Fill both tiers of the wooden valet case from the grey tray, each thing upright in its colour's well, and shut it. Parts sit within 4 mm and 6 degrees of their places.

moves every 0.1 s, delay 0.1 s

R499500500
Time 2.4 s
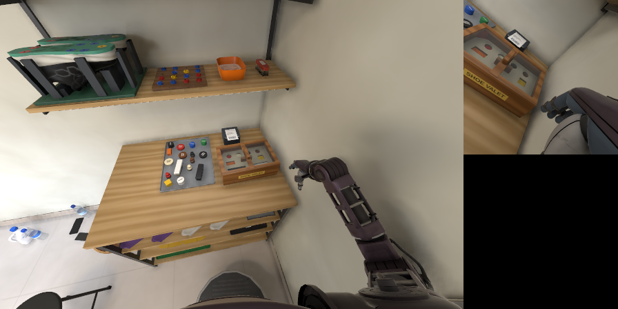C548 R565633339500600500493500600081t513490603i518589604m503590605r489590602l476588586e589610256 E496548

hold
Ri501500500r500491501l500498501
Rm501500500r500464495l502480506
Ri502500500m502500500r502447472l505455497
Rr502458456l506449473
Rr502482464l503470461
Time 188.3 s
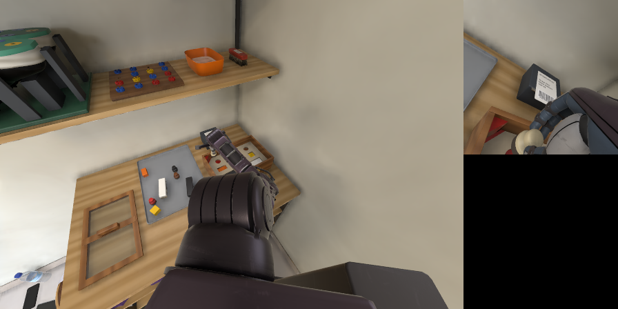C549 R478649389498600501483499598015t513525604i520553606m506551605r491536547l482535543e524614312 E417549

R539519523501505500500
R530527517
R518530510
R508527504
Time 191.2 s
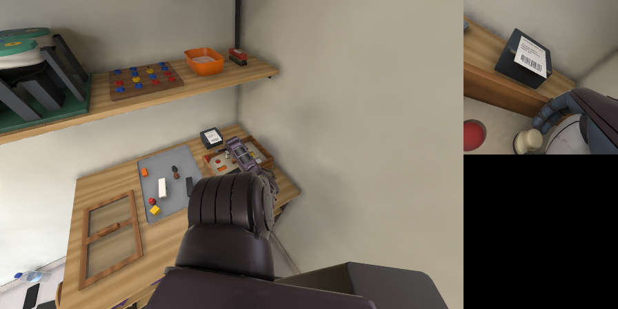C549 R494668398496600501488498599032t512517604i520561605m506561605r491534549l482533545e525613313 E417549

Rr500500503l500500502
Rr500500502
Rl500500501
Rr500500502l500500501
Rl500500501
R497492497l501500501
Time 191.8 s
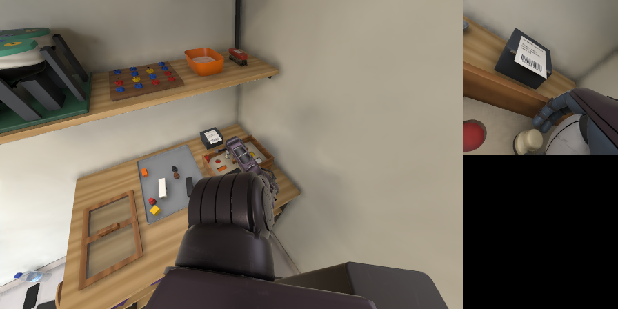C549 R494668398496600501488498599033t512517605i520562606m506562605r491534555l481533548e525613313 E417549

R494480494
R489474489500498500500t500494500i500506500m500506501l501500501
R484477484500493500500
R482484483500488500500m500505500
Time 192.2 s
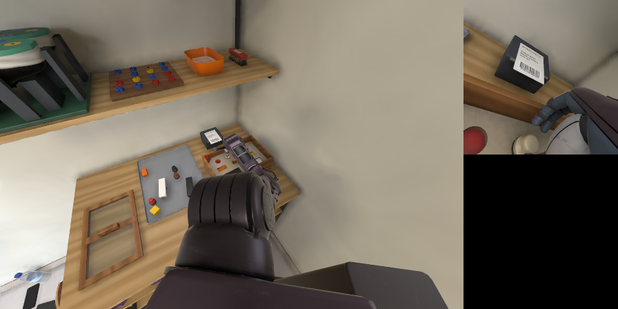C549 R492662397496600502488498599035t512516605i520563606m506563605r492534556l482533549e527613312 E417549

R483490485500483500500
R485494486500481500500
R485495487500480500500
R484496486500480500500
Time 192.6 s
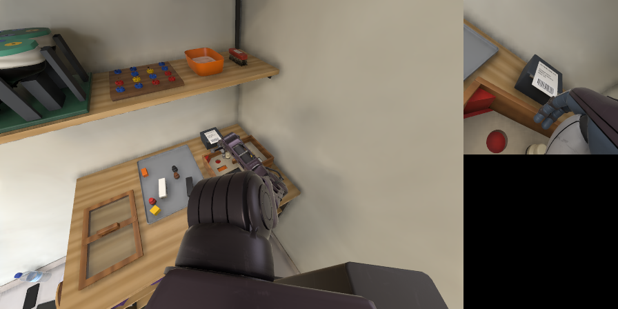C549 R486657391496600501468498595044t512511605i520567606m506568605r492534556l482533550e531611311 E417549

R483496485500480499500
R482497483500480499500
R481498482500480500500
R481498482500480500500
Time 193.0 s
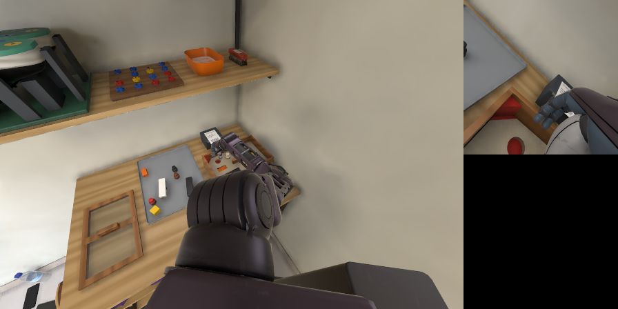C549 R480656385497600500443498582044t512511605i520567606m506568605r492534556l482533550e535608313 E417549

R480499481500480500500
R479499481500480500500
R478499481500480500500
R479498481500480500500
